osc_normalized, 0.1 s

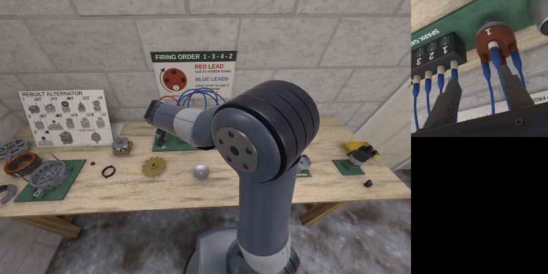R 519 238 210, 59 -15 -79, 19 98 -4, 49. Base. Head -2 46. Camera 21 151 663, 69 -3 -72, -4 -100 0

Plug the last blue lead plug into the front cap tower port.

[-0.064, -0.044, 0.064, 0.029, 0.060, 0.066, -0.06, 0.000, 0.000, 0.000, 0.000, 0.000]
